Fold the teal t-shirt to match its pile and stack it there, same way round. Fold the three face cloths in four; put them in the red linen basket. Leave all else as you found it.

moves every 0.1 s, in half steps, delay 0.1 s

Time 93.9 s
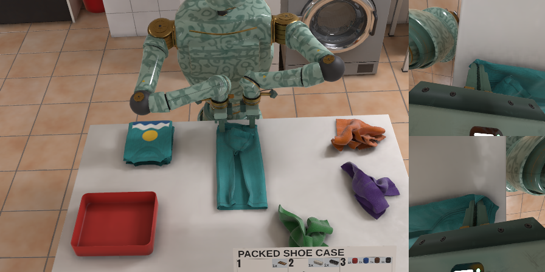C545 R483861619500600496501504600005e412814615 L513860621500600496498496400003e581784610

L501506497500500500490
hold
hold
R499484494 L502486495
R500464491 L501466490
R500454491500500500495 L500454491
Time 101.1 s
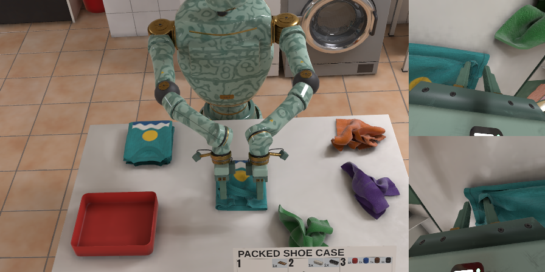C545 R482851531499592460501540592029e436799609 L514851528499593464498464407029e560792604

R498464505 L499464503497500499500e504474500
R498464508 L499464507
R496462525509500500500 L503462530507500501500
R493460545519500501500 L505464554516500500500
R490458556525500500500 L507460565521500500500
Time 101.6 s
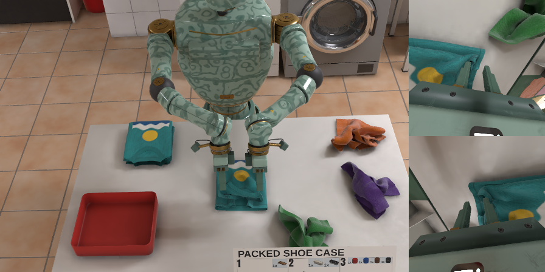C545 R482843534500592461501539592029e433794608 L515842531500594465498465406029e563787605

R491458558528498500500 L506460568523500501500
R490458556528500500500 L506460568523500501500
R491460553525500500500 L506464563522500499500
R495476535516500500500 L505478541515500498500
R499492514
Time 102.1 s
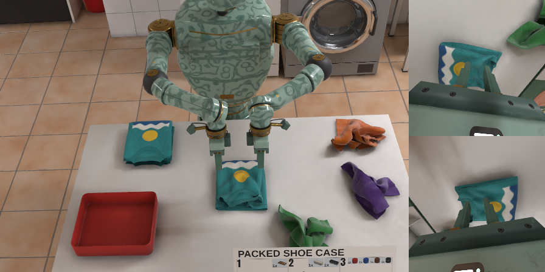C545 R479832548500599483501517599029e428785608 L516832548499599483498483401029e570779607

hold
R500498500
R500500504500500500507 L498500505500500500507
R505520525 L493520525
R510542547503500501512 L486542545503500501505
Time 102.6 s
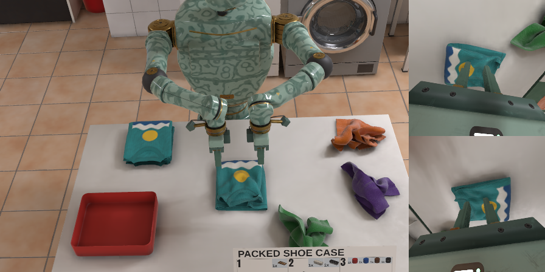C545 R479831551500599486502514599029e427785608 L516832551500599486498486401036e571779607

R512552558504500500500 L484552553504500500500
R513552559504500500517 L485552555504500500506
R513552559 L483552555
R513550555503500501500 L485550550503500501500
R508540535 L492540530e499512498
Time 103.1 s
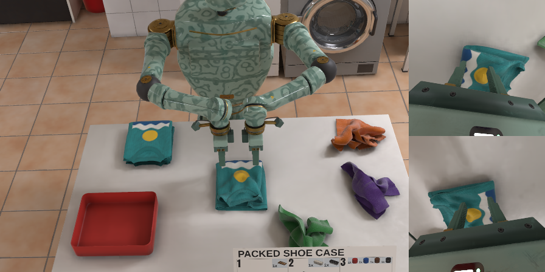C545 R483844564500599488501512599046e421793609 L512845564500599488498488401046e574784607

R501530511 L497530511
R501526502 L499522503
R501528502 L501522502
R500526500 L500524500
R500526500 L498524501
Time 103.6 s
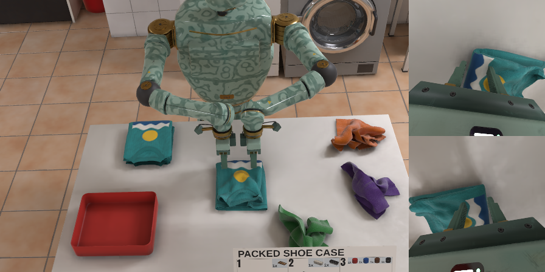C545 R484854569499599489502511599046e421799609 L511853568500599489498489401046e574787607

R498526501 L498524501
R498524501 L501522502
R500514500 L501514502
R501504502
hold
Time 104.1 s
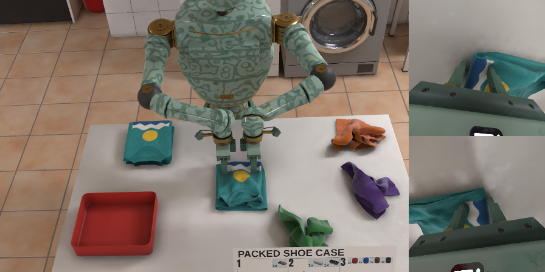C545 R484860569499599489501511599046e421803610 L511859568500599489498489401046e574791607

hold
hold
R500500500502500499494 L500500500502500499495
hold
R500500500500500500500
hold
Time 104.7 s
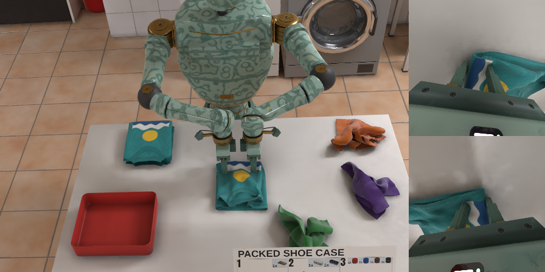C545 R484860568500599490501510599040e421803610 L511859567500599489498489401041e574791607

R500500500500500500496 L500502500500500500496
hold
hold
hold
R500502500500500500496 L500502500501500502494
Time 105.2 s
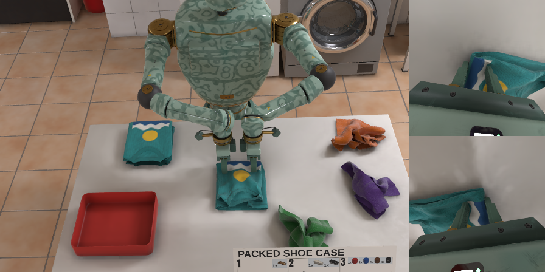C545 R484860568500599489501511599036e421803610 L511859567500599489498489401038e574791607

hold
L502502499
R500500500
hold
L501502502
R500502500500500500495 L501502502502498499496
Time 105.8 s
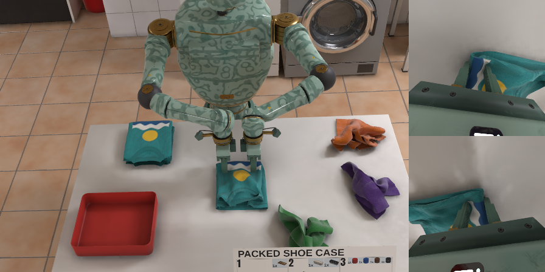C545 R484860568500599489501511599033e421803610 L511859567499599489498489401032e574791607

R499502498 L500502500
hold
L500502500500500500500
R500502500500500500495 L500502500500500500495
hold
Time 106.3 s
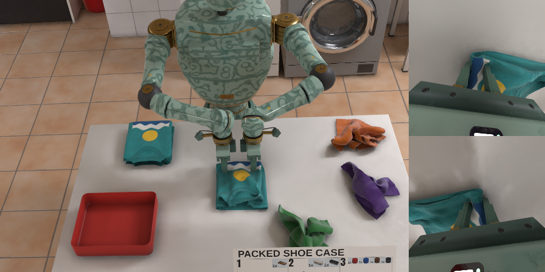C545 R484860568500599489501511599028e421803610 L511859567500599489499489401028e573791607

R499502498500500500495 L502504499500500500495
R501502497
L502504499
hold
R499502498500500500495 L502504499502500499495
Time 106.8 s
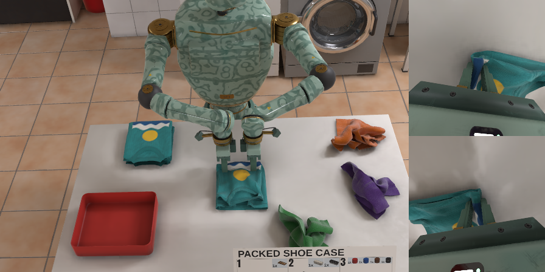C545 R484860568500599489502511599020e421803610 L511859567500599489499489401020e573791607

hold
L500504500
R499502498501500502495 L500504500500500500494
L502504499
R501504497500500500494
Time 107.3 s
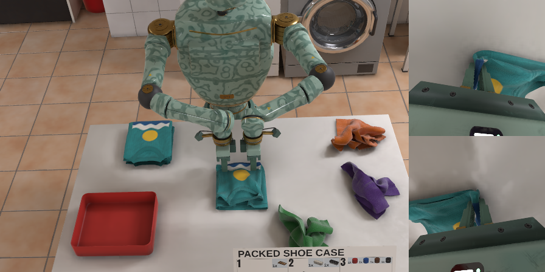C545 R484860567500599489502511599013e422803610 L511859566500599489498489401012e573791607

R501504497500500500494
R500504500500500500504
L502506499
R500504500500500500495 L501504497502500499496
R499504498
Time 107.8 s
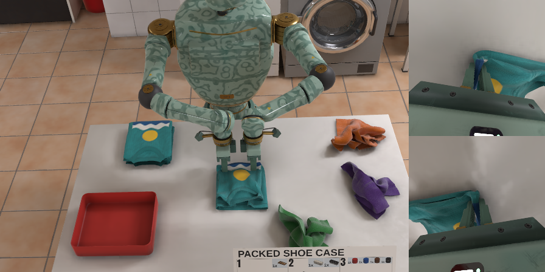C545 R484860567500599489502511599013e422803610 L511859566500599489498489401012e573791607

hold
hold
R501504497500500500497 L502506499500500500496
R501504497500500500504
hold
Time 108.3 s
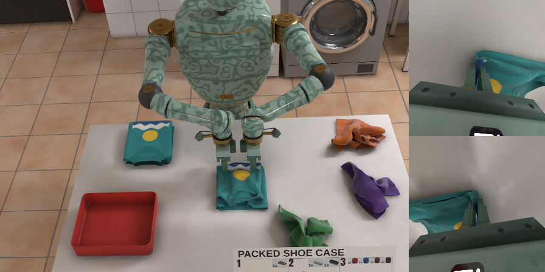C545 R484860567500599489502511599007e422803610 L511859566500599490498490401008e573791607

R499504498500498500490
L501506497
hold
hold
hold
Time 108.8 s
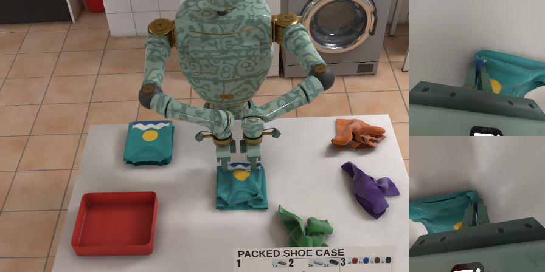C545 R484860567500599489501511599007e422803610 L511859566500599489498489401008e573791607

hold
R499484494498500501500 L502486495498500501500
R500466491 L502468492497500499500
R500456491496500500500 L501458493496500500500
R501454493494500501500 L499454494496500500500
R499452494496500500500 L501450493495500498500
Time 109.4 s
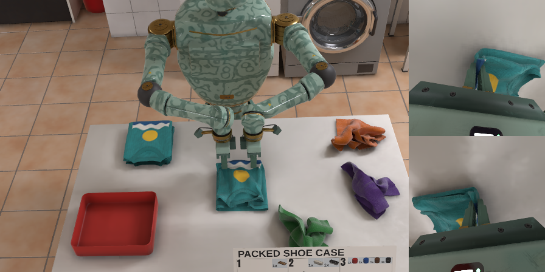C545 R484853565500599487501513599007e422800609 L511852564499599487498487401008e573788607

R500450496496500500500 L501450493
R499448494496500500500 L501448493496500500500
R499448494496500500500 L500448496496498500500
R500446496496500500500 L502448495496500500500
R500448496496500500500 L499448494496500500500
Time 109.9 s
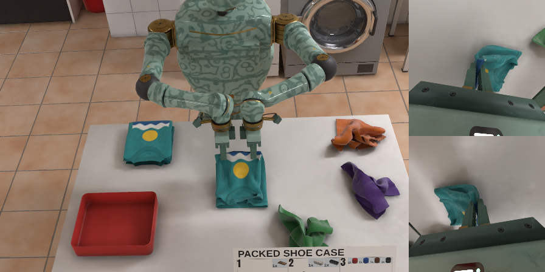C545 R484839563500599483501517599007e421791609 L511838562500599483499483401008e574781608

R499448494496500500500 L501448493495500498500
R499448494496500500500 L499448494495500498500
R497448502496500500500 L495448503
R492448509496500500500 L492450509497500499500
R487448514 L489448513497500499500
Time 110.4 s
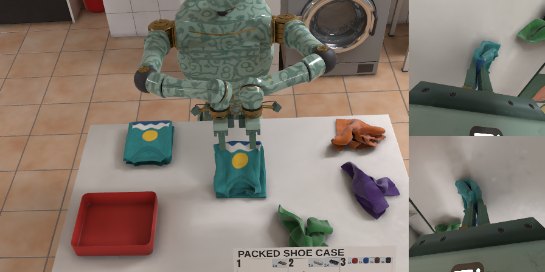C545 R483825562500598479501521598007e421782609 L510824561500598479499479402008e573773609

R487448514497500499500 L487448514
R489448513 L489450513497500499500
R489448513498500501500 L491450512
R489448513 L492448514497500499500
R488450516498500501500 L488450516
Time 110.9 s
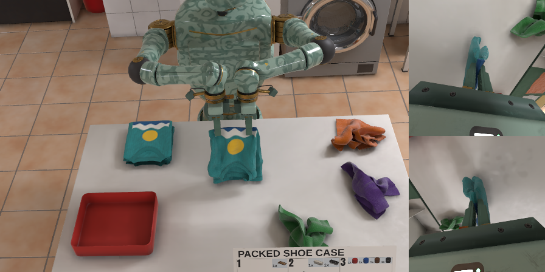C545 R480811565500597477501523597007e418774611 L507810564500597477498477403008e571764611

R483458523 L485458522
R479466528 L481466527
R478468531 L478468531
R478470533 L479468532
R478468533 L480470534
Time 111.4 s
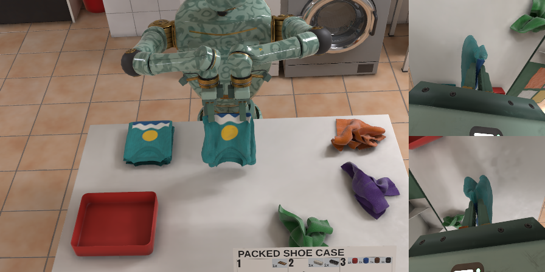C545 R475801572500597476501524597007e413767614 L503800571500597476498476403008e568756613

R480470530 L481472531
R488482519 L488482519
hold
R500500500498500501500
hold
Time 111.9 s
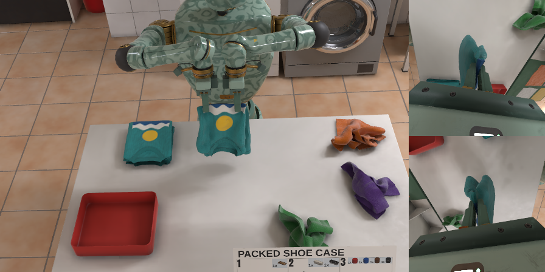C545 R472796577500597476501524597007e408763616 L499795576500597476498476403008e566751615

hold
hold
hold
L501498502 B500498500
B500492500
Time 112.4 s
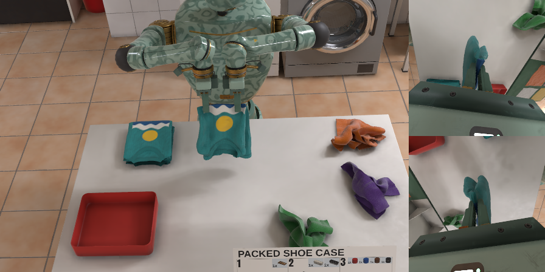C545 R472796577499597476501524597007e408763616 L499795576500597476498476403008e566751615

B501481500
B501470500
B501460500
B501452500
B502446500
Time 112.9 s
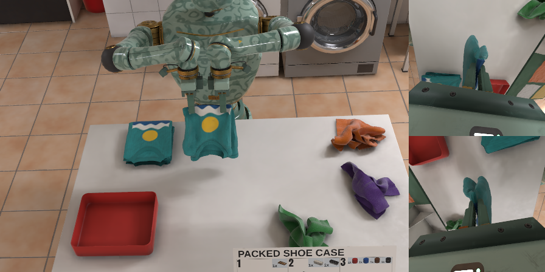C545 R457796577499597476501524597007e396763616 L484795576500597476498476403008e554751615

B502442500
B502439500
B501438500
B501440500
B502445500
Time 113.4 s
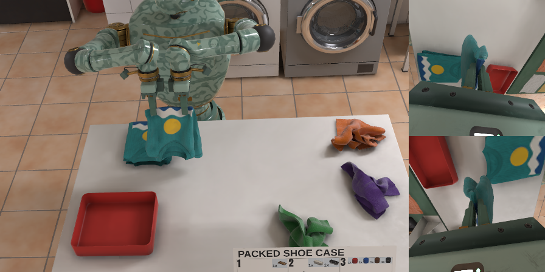C545 R424796577499597476501524597007e364763616 L452795576500597476498476403008e522751615

R501498502500500500500 B502451500
B501458500
B501467500
B500477500
B500488500
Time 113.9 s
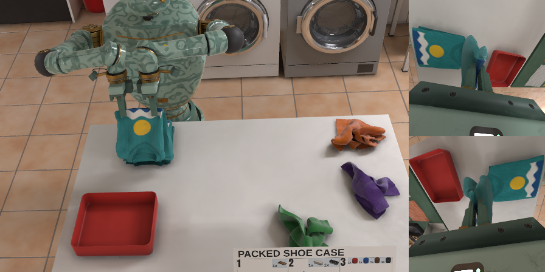C545 R400796578500597476501524597007e338763617 L428795577500597476498476403008e496751616

hold
hold
hold
hold
hold
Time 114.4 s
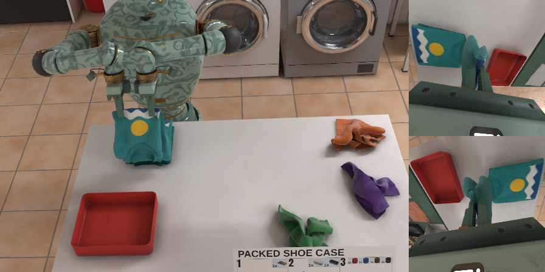C545 R399796578500597476501524597007e335763617 L427795577500597476498476403008e493751616

hold
hold
hold
hold
hold
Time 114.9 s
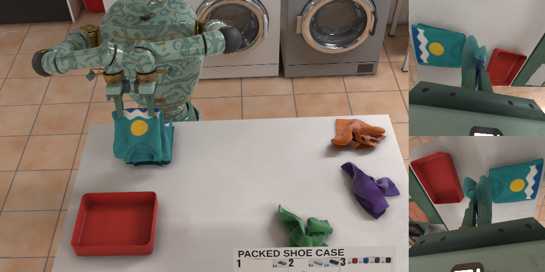C545 R399796578500597476501524597007e335763617 L427795577500597476498476403008e493751616

hold
R501508497 L501508497
R501518493 L501518493
R501524490 L501522490
R501522493 L502522495498500501500
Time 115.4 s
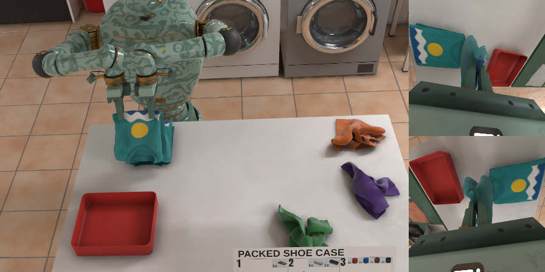C545 R399799577500597476501524597007e335765616 L427798575500597476498476403008e493753615

R500524504497502499500 L503526505
R500530516496502500500 L503530517496500500500
R501532522494500501500 L501532522496500500500
R499532523496500500500 L501532522496500500500
R500530525497500499500 L503532526496500500500
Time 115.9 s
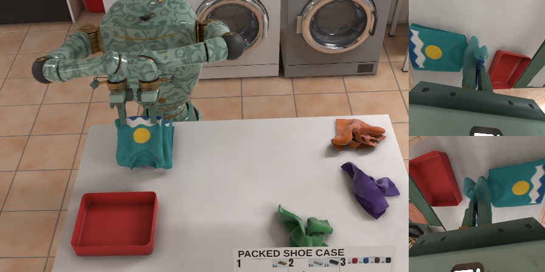C545 R400807579499596473502527596007e333770615 L427806578499596473498473404007e496756614

R501530530 L503530530497500499500
R502528531498500501500 L503528530
R500528532498500501500 L502526531
R499528531498500501500 L502528531497500499500
R501528530498500501500 L502528531
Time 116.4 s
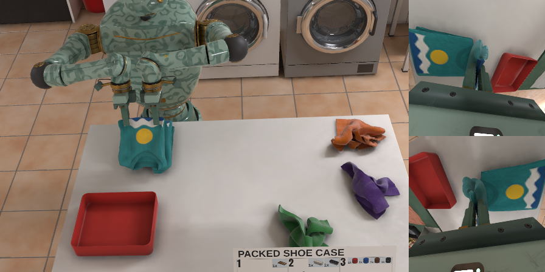C545 R400815587499596471502529596007e331775615 L428814586499596471498471404007e499759614

R502528531498500501500 L503528530
R502528531497500499500 L503528530498500501500
R501528530 L502528531
R501528530498500501500 L502528531497500499500
R500530532498500501500 L503528533
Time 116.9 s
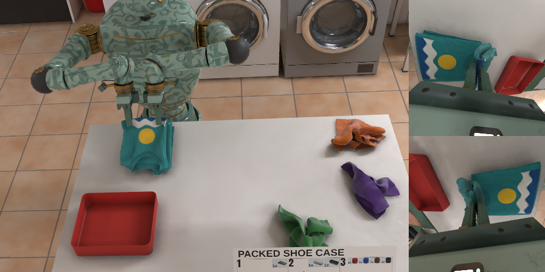C545 R401823595500595469502531595007e329780615 L428823594499595469498469405007e500761613

R501530534 L504530535
R500528532498500501500 L503530533
R500530532498500501500 L503530533497500499500
R500530532497500499500 L503528533
R501530534 L503528533
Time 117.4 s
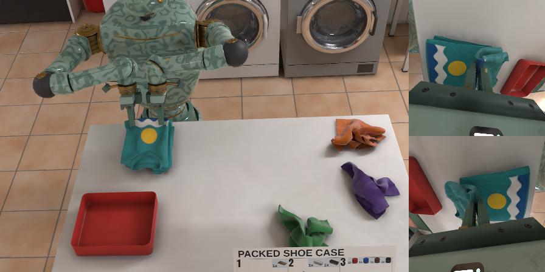C545 R401832604499595468502532595007e330785614 L429831603499595467498467405007e499762612

R501528534498500501500 L503530533
R502528531 L503530533497500499500
R502530531498500501500 L503528533
R500528532 L503528533
R500524532 L503524533
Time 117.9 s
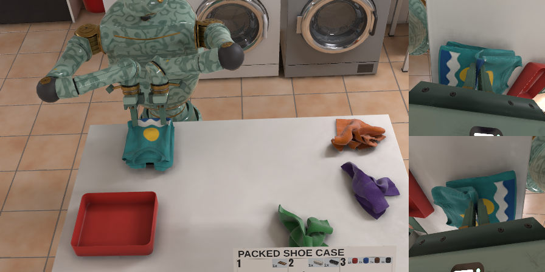C545 R402841613499594466501534594007e332791613 L429840612499594466498466406007e494765610

R501520530 L503520530
R500518528 L502516529
R500518528 L502516529
R500516528 L504516528e485512494
R501516527 L503516526
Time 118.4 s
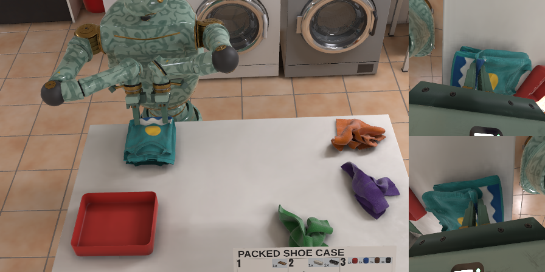C545 R402846621499594466501534594007e335795612 L429845620499594466498466406007e490767609

R501510518 L503510517
hold
hold
L500498500
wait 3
R496500505503500501500 L498500505502500499500
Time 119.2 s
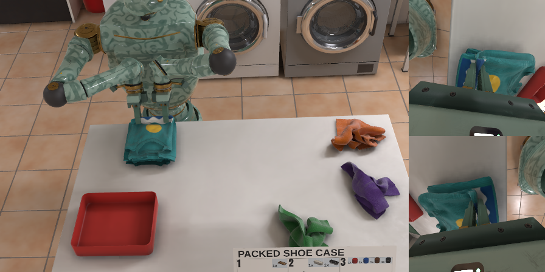C545 R402847623499594466501534594007e337796612 L430847622499594466498466406007e488768608

R493500508504500500500 L496500509504500500500
R493500511507500501500 L494500510506500499500
R493500511507500501500 L497500511508500498500
R494500510507500501500 L497500511509500500500
R495500512507500501500 L495500512507500501500
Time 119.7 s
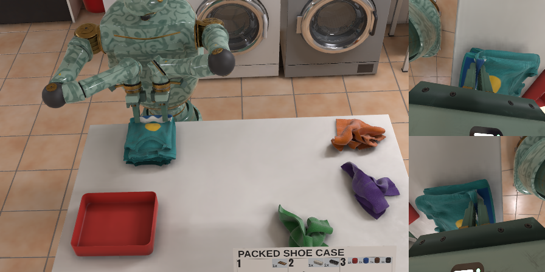C545 R401848625500596471501529596007e335797613 L428847624500596471498471404007e487768608

R493502513507502501500 L495500512507498501500
R493502511507502501500 L495500512506500499500
R493500511507500501500 L495500512508500498500
R494500510507500501500 L497500511509500500500
R495500507505500502500 L498500505
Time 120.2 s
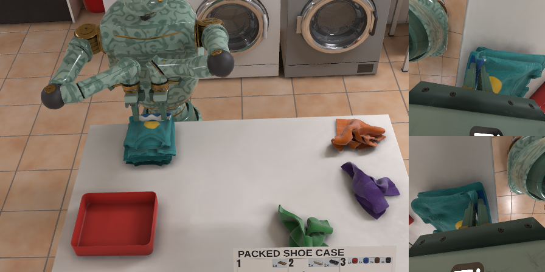C545 R400848629500597478502522597007e333799614 L427848627500598478498478402007e487769608

hold
hold
R499498503503500501510 L500496504504500500500
R499498507507500501514 L501496506507500501512
R499496507510500501500 L501496506509500500500
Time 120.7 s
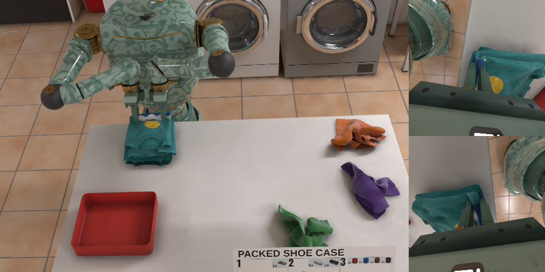C545 R399848630500598481502519598021e333800614 L427848628499598481498481402009e488770607

R499494507509500500510 L499496507509500500511
R500496509509500500500 L499496510509500500500
R500494509509500500500 L500494509509500500500
R500482504507500501500 L500482504509500500500
R501472502507500501503 L499470503507500501503
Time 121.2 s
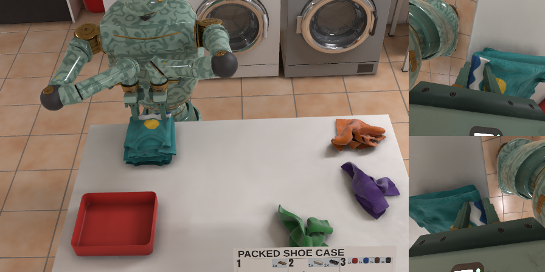C545 R399847632500599489502511599031e332801615 L427846630500599490498490401030e490770608

R501466502507500501500 L501464502504500500500
R500464500507500501500 L500464500506500499500
R500464500 L500466500507500501500
R498464497504498500505 L502464496505498502506
R493454479504490500500 L516456484504492500500
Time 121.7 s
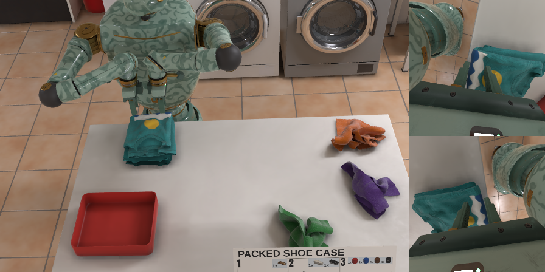C545 R400837631500600495502505600039e332797614 L427837630500600496498496400039e493765610

R484446459503482501504 L530448467502486499503
R480444449503478501500 L535446457502484499500e554480527
R482444448503476501504 L535444457503482501504
R481442446503476501500 L535444457503482501500
R480440449501478502504 L536444459502482499504
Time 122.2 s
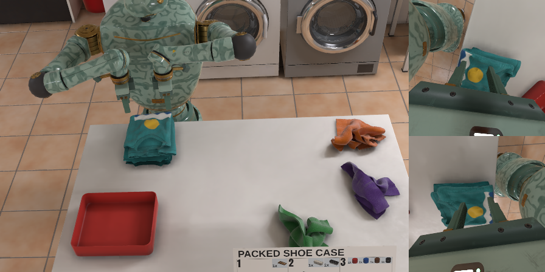C545 R395823619500600499483501599047e325786616 L435823620499600499512499401046e506759616

R480442449500478500500 L536444459502484499500
R482448453500478500500 L535448460502484499500
R488468470 L522468474
R497488490500496500500
hold
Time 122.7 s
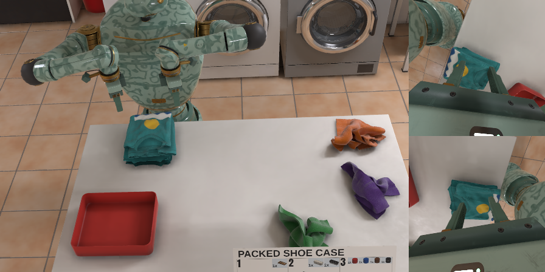C545 R391811608500600500468500595051e321774619 L443811611499600500524500403050e515754623

hold
hold
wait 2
R501502502
hold
hold
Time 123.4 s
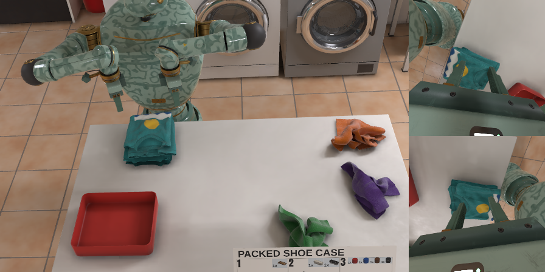C545 R391811608501600500467500595051e321774619 L443811611500600500524500403050e515754623

R499498503
hold
R497512495500506500497 L502514492500502500497
R491538484500514500500 L508538473500510500500
R484558477500520500497 L510556457500516500500
R483564473500524500500 L513562454500518500500
